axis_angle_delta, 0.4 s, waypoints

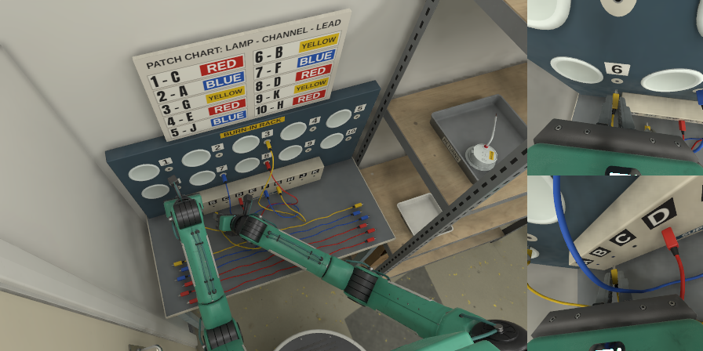R 712 204 843, 64 44 -63, 0 -82 -57, 11. L 763 307 961, 64 10 -76, 0 -99 -13, 11. Base. Camera 211 210 2031, 45 -16 -88, -32 -95 1

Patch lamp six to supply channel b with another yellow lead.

right position: 1.7 -0.1 -0.2; rotation: 0.37 0.27 -0.89 0.7; gripper: 0.0
left position: 1.4 0.0 0.2; rotation: -0.15 -0.99 0.05 0.5; gripper: 0.0
base: 0.0 0.0 0.0
